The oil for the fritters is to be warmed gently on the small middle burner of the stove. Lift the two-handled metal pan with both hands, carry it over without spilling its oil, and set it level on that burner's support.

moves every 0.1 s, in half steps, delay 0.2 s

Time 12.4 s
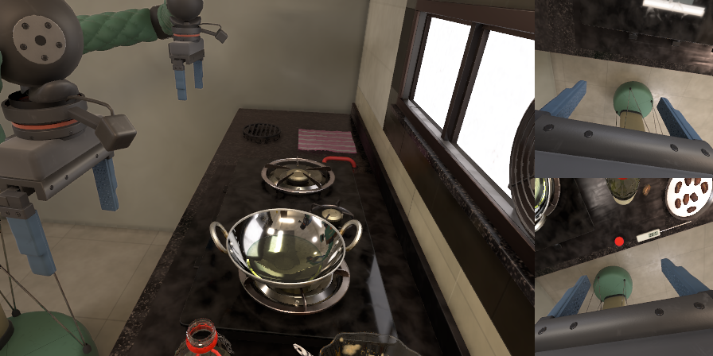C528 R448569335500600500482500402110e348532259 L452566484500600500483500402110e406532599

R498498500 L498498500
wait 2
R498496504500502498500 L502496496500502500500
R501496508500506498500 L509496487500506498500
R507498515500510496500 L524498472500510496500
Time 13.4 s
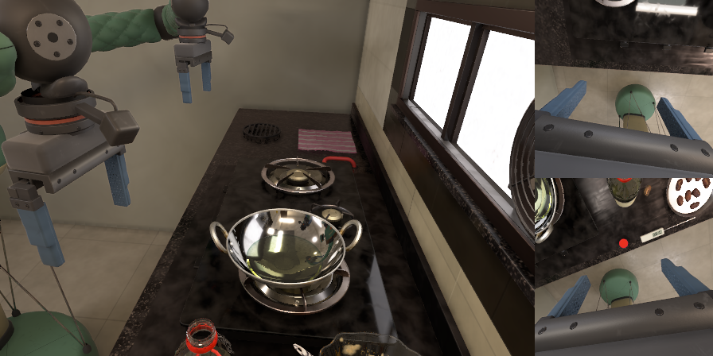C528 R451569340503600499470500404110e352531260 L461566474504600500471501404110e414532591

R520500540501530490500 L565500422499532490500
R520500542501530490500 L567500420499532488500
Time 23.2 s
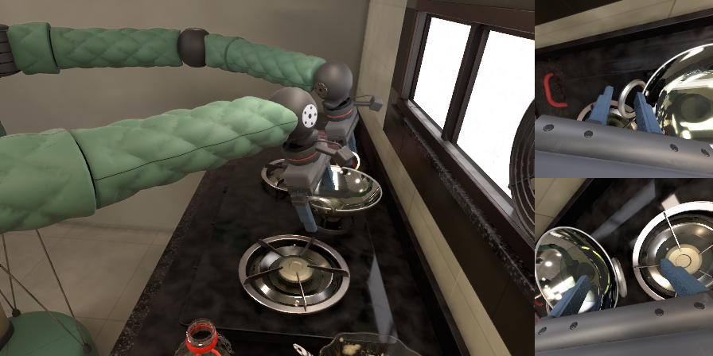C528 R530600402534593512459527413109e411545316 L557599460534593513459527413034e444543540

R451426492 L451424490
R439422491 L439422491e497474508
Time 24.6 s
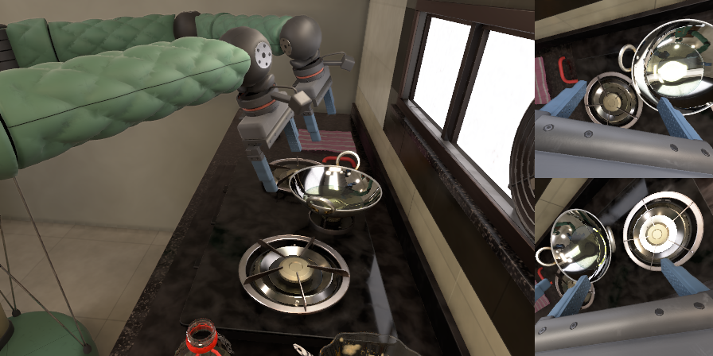C528 R511578401535593512459527413109e403534303 L538577459535593513459527413110e439533551

L497496494
hold
hold
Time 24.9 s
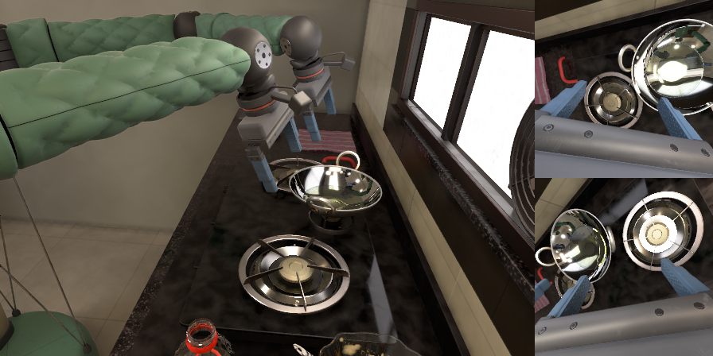C528 R511578400534593512459527413109e403534303 L538578458535593513459527413110e439533551

L496496500
hold
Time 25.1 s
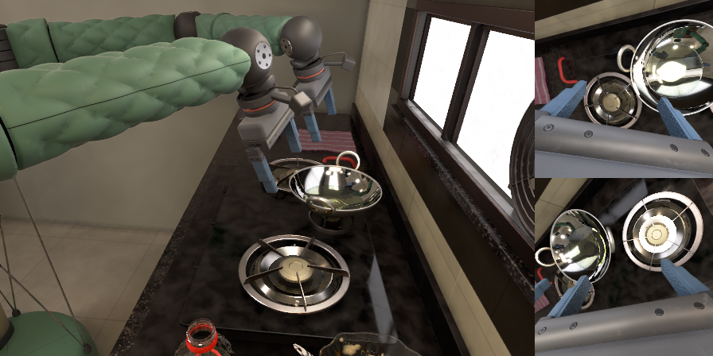C528 R511578400534593512459527413109e403534303 L538577458535593513459527413110e439533551

hold
hold
hold
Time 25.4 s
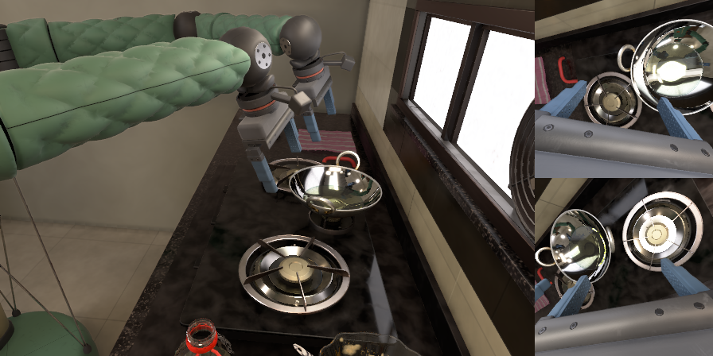C528 R511578400535593512459527413109e403534303 L538577458535593513459527413110e439533551

hold
hold
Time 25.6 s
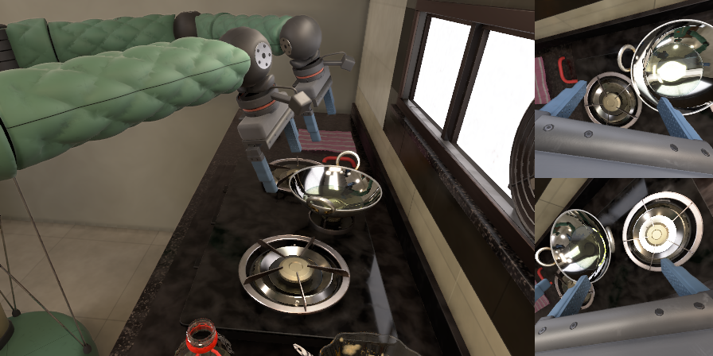C528 R511578400535593512459527413109e403534303 L538577458535593513459527413110e439533551

hold
hold
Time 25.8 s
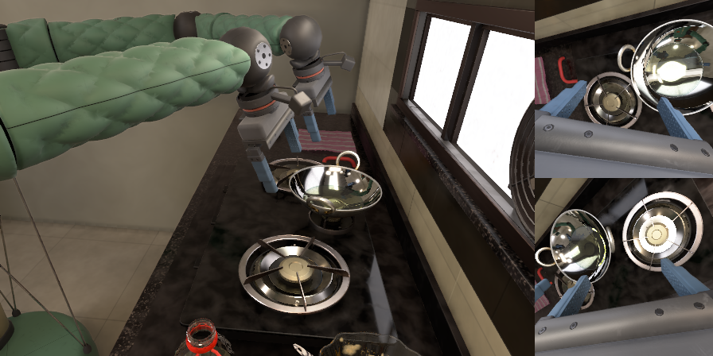C528 R511578400534593512459527413109e403534303 L538577458535593513459527413110e439533551

hold
hold
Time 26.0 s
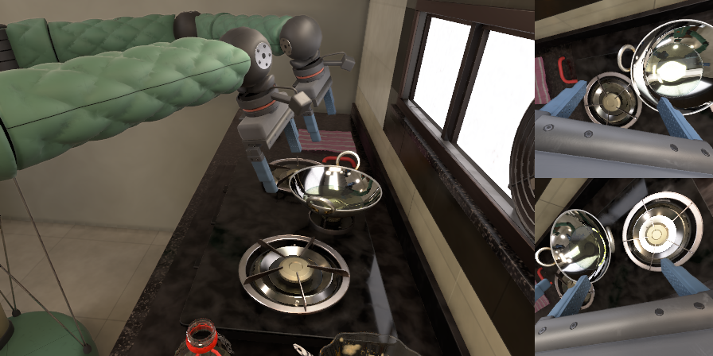C528 R511578400534593512459527413109e403534303 L538577458535593513459527413110e439533551

done
